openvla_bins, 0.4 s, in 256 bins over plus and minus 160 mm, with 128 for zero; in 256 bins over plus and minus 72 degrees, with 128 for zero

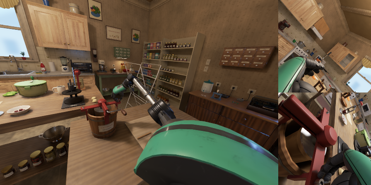R -173 55 755, -15 75 65, -97 2 -25, 18, tips 15 30 125, 23 61 126, 6 63 126, -10 40 66, -21 39 60. L -569 119 -24, -44 -42 79, 83 13 54, 96, tips 15 12 123, 21 -106 124, 4 -106 125, -13 -107 122, -28 -104 102. Base. Head -60 18. Camera 1386, 7 -93 -35

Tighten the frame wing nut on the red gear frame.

126 128 128 98 198 160 2 128 129 126 128 125 126 128 125 126 128 128 126 128 128 125 128 128 128 128 128 128 255 128 128 128 128 128 128 128 128 128 128 128 128 128 128 128 128 128 128 128 128
